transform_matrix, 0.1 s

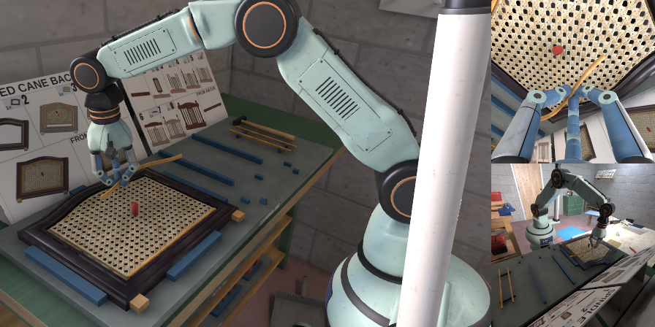R 537 149 106, -8 -7 -99, 95 30 -9, 5, tips 0 -12 147, 8 6 146, -8 5 145. Base. Camera -36 680 586, 38 -79 -48, -87 -48 10
matrix: -0.304 0.949 -0.076 0.537 0.952 0.300 -0.069 0.149 -0.043 -0.093 -0.995 0.106; gripper: 0.005; thumb: 0.000 -0.012 0.147; index: 0.008 0.006 0.146; middle: -0.008 0.005 0.145
base: 0.000 0.000 0.000

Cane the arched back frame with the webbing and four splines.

matrix: -0.290 0.953 -0.089 0.569 0.957 0.285 -0.062 0.189 -0.034 -0.103 -0.994 0.097; gripper: 0.000; thumb: 0.000 -0.002 0.142; index: 0.005 -0.001 0.142; middle: -0.007 -0.001 0.143
